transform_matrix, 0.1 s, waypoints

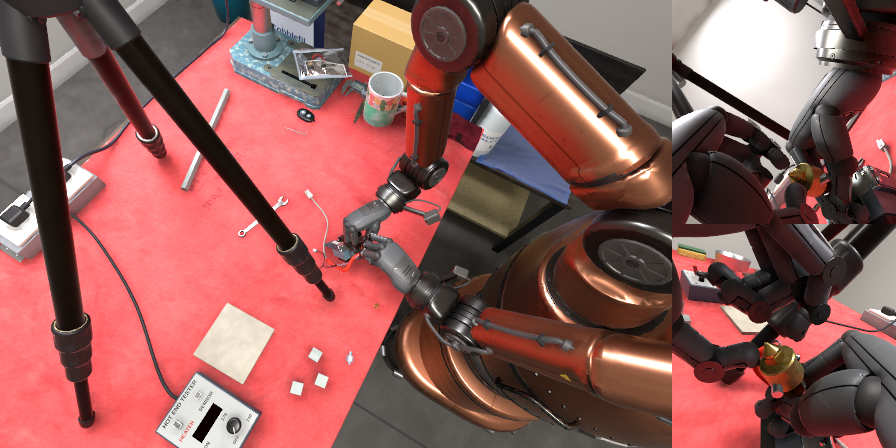R 121 -476 814, 59 19 -79, 61 -74 28, 0, tips 12 46 100, 17 32 101, 4 27 97, -8 37 47. L 117 -459 863, -12 -68 -72, 18 70 -69, 7, tips 14 -25 90, 15 -53 92, 5 -36 62, -9 -34 55. Camera 358 -435 1466, -38 -15 -91, -49 87 6
right matrix: 0.529 0.614 0.586 0.121 0.645 -0.740 0.193 -0.476 0.552 0.276 -0.787 0.814; gripper: 0.000; thumb: 0.012 0.046 0.100; index: 0.017 0.032 0.101; middle: 0.004 0.027 0.097; ring: -0.008 0.037 0.047
left matrix: -0.976 0.180 -0.124 0.117 0.216 0.700 -0.681 -0.459 -0.036 -0.691 -0.722 0.863; gripper: 0.007; thumb: 0.014 -0.025 0.090; index: 0.015 -0.053 0.092; middle: 0.005 -0.036 0.062; ring: -0.009 -0.034 0.055

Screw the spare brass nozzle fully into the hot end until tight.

right matrix: 0.527 0.614 0.588 0.121 0.639 -0.742 0.202 -0.476 0.561 0.269 -0.783 0.815; thumb: 0.017 0.065 0.089; index: 0.009 0.015 0.088; middle: 0.003 0.025 0.095; ring: -0.008 0.036 0.047
left matrix: -0.975 0.182 -0.124 0.116 0.217 0.700 -0.680 -0.459 -0.036 -0.690 -0.722 0.863; gripper: 0.003; thumb: 0.014 -0.029 0.090; index: 0.016 -0.048 0.092
